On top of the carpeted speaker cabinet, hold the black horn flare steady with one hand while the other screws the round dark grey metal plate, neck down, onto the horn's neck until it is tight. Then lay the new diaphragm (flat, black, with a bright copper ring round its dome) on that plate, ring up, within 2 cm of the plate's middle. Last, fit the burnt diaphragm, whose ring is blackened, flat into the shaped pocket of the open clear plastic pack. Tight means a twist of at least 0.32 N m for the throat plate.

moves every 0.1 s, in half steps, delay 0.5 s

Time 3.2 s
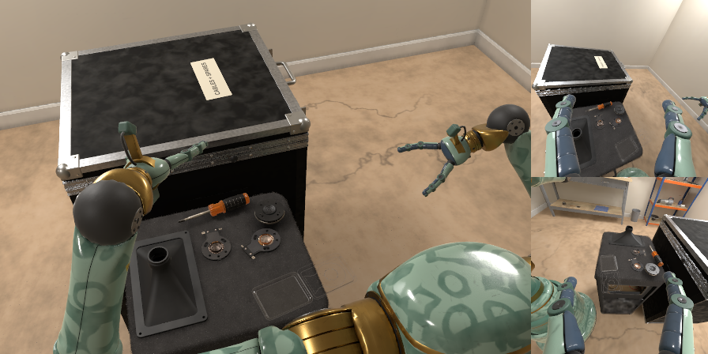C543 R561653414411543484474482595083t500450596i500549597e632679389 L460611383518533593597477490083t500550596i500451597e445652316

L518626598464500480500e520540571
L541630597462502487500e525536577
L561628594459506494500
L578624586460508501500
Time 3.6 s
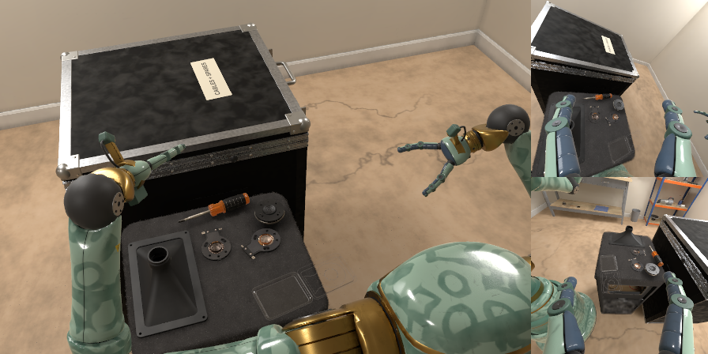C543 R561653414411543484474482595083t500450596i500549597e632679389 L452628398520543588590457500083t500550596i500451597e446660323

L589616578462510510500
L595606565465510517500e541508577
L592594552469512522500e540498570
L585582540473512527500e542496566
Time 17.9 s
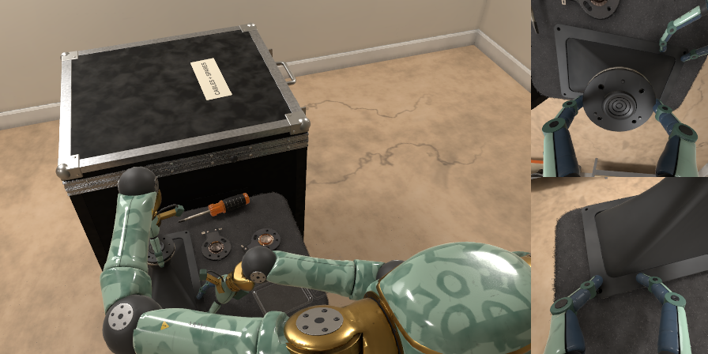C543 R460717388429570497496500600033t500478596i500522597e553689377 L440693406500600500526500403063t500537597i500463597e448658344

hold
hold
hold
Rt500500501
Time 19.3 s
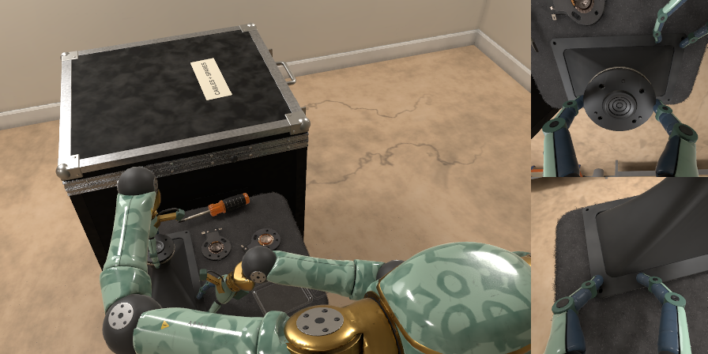C543 R460717388429570497496500600033t500478597i500522597e553689378 L440693406500600500516500401064t500538597i500463597e448658344

Rt500500499i500501501 L503498498501390502500i500501500
L503500498500390500500t500499500i500501500
L502500499500390500500
L502498499500390500500
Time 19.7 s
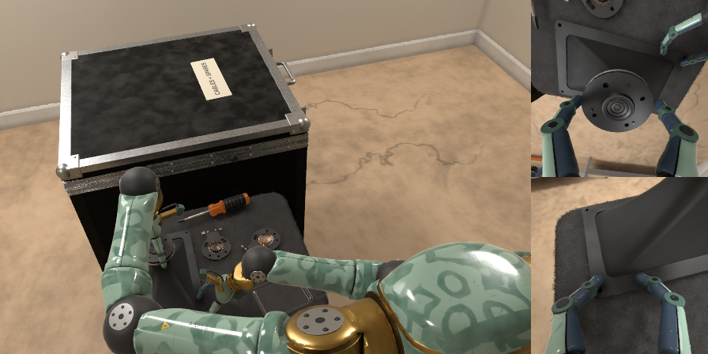C543 R460717388429570497496500600033t500478597i500521597e553689377 L441693406500600499556500417075t500543597i500457597e448658344

L502498499500388500500
L502498499500388500500
L503498498500390500500
Rt500501501 L503498498501390502500
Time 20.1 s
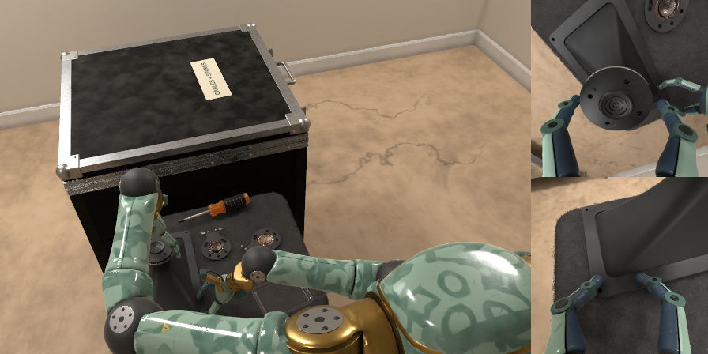C543 R460717388429570497496500600033t500477596i500521597e553689377 L441693406500600500598500483075t500543597i500457597e448659344

L502498499500390503500
L502498499500390500500
Ri500501501 L502498499500388500500
L502498499500388500500
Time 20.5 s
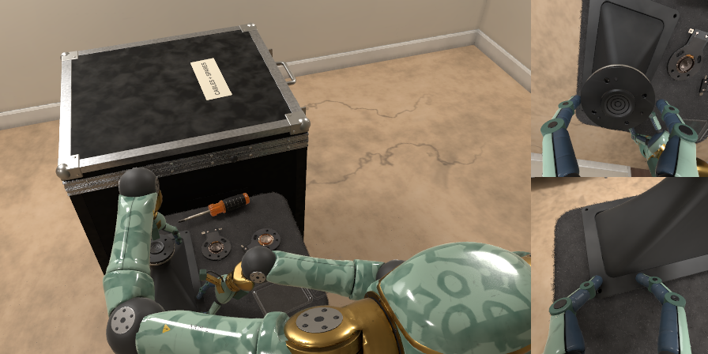C543 R460717388429570497496499600033t500477596i500521597e553689377 L441693406501600499586500552075t500543597i500457597e449660344

L502498499500390500500
L503498498500390500500
L502498499500390500500
L502498499500388500500
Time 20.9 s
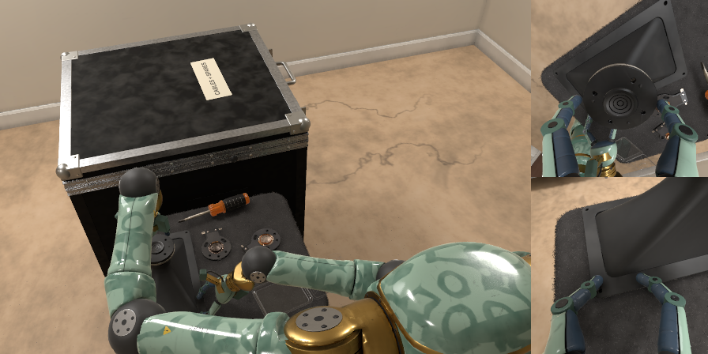C543 R460717388429570497495500600033t500478596i500522597e553689377 L441693406500600500512500599075t500543597i500457597e449661344

L502498499500388500500
L503500498500390500500e501502502
L502498499500390500500
L502498499500390500500
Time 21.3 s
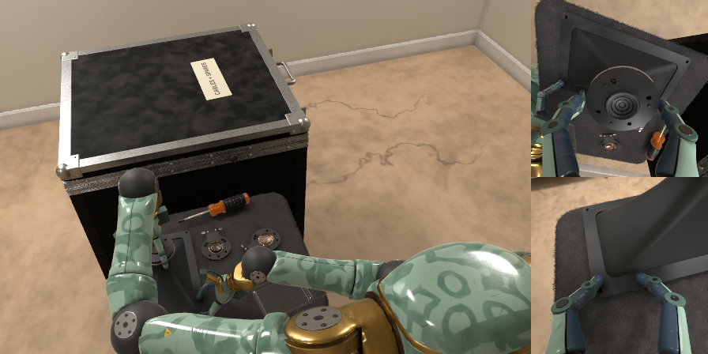C543 R460717388429570497495500600033t500478596i500522597e553689377 L441693406500600500444500583075t500543597i500457597e449662344

L503498500500388500500e500496503
L503498500500388500500
L502498499500396500500
Ri500502501 L503500498500436500500
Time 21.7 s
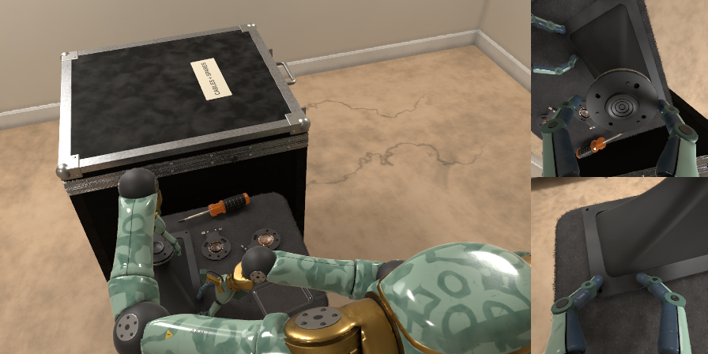C543 R460717388429570497495500600033t500478597i500522597e553689377 L441693406500600500400500506075t500543597i500457597e450664344

L503498498500476500500
hold
hold
Lt500496500i500505500
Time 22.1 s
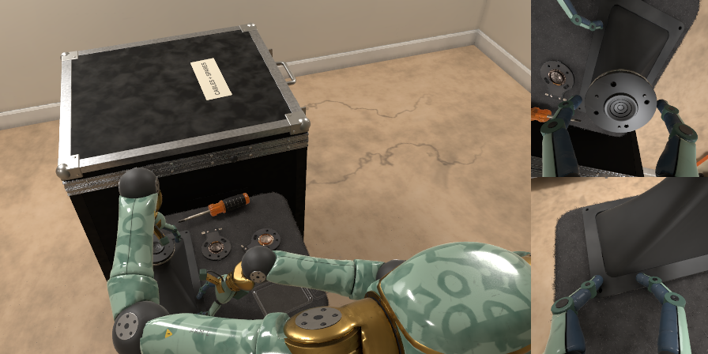C543 R460717388429570497495500600033t500478597i500522597e553689377 L441693406500600500427500432075t500543597i500457597e450664345

hold
L502498499t500496500i500505500
Lt500497500i500505500
Li500501500
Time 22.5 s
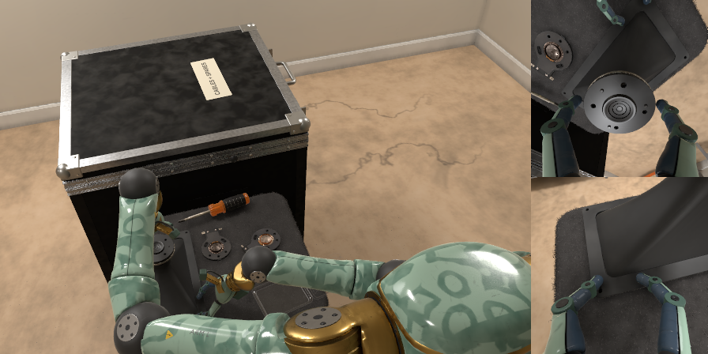C543 R460717388429570497495500600033t500478597i500522597e553689377 L441693406500600500441500419068t500540597i500461597e450664345

Lt500498501i500507501
Lt500490501i500519500
Lt500482500i500531497
L502498499501506502500t500480499i500532496
L502498499501542502500t500479499i500532495
L500498497500582500500
Rt500499500 L500498500500602500500
L500498500500604500500
L503500500500606500500
Rt500499500 L503500500500606500500
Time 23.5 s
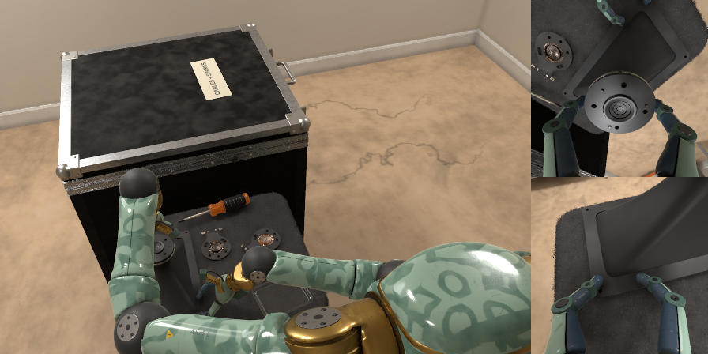C543 R460717388429570497495500600033t500478597i500522597e553689377 L441693406500600500440500420063t500538597i500464597e450664345

L503498500500606500500
L504498502500606500500
L506498501500606500500
L506498501500606500500
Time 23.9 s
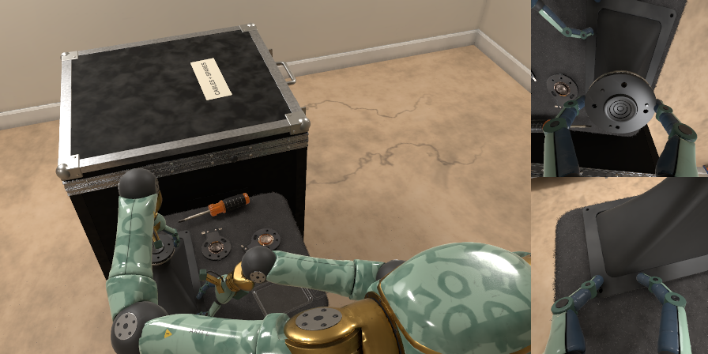C543 R460717388429570497495500600033t500478596i500522597e553689377 L441693405500600500401500484063t500538597i500464597e449662344

L504500499500606500500
L504500499500606500500
L506498498500606500500t500478499i500529496
L506498498500606500500
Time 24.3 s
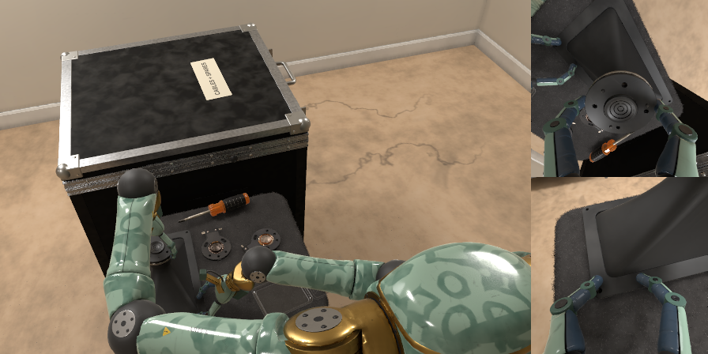C543 R460717388429570497496500600033t500478596i500522596e553689377 L440693405500600500413500549063t500538597i500464597e449661344

L505500496500606500500
L506500495499606498500
L506500495499608498500
Rt500501501 L505498496500608500500
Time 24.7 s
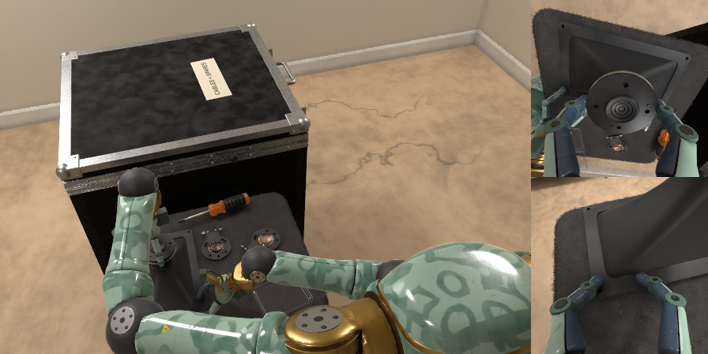C543 R460717388429570497496500600033t500478596i500522596e553689377 L440693406500600500472500596063t500539597i500465597e448660344

Ri500504502 L505498496500606500500
L506500495500606500500
Rt500502500i500505502 L505500493500606500500
L503498495499606498500
